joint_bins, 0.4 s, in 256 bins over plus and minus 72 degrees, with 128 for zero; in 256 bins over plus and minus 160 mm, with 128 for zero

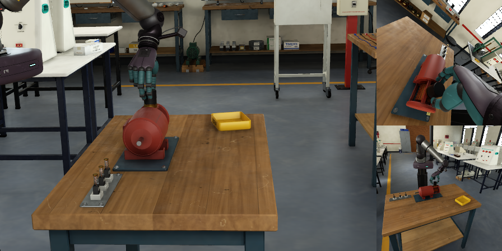R joints -7 58 43 89 113 -84 -26, 501 187 164, 1 1 -100, 19 -98 0, 45, tips 15 17 124, 24 77 125, 6 77 126, -10 40 66, -21 40 59. Torso joints 833. Base. Camera 1358 -1442 531, -40 88 -25, 91 40 -3

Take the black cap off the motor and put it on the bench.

133 139 128 101 166 113 178 119 128 128 128 128 128 128 128 128 128 128 128 128 128 128 128 128 128 128 128
